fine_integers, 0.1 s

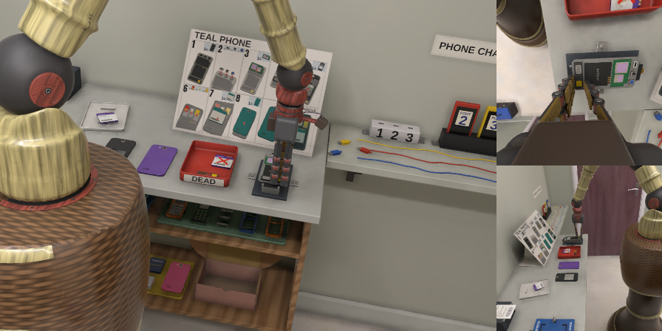R 503 -369 58, 0 0 -100, 100 3 0, 24. Base. Camera -696 -459 831, 84 12 -53, 20 -98 9
50266,-36866,5789,21799,22544,-13,2361,0,0,0

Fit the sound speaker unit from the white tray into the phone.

50179,-36852,5598,21803,22528,-31,3177,19,1,0
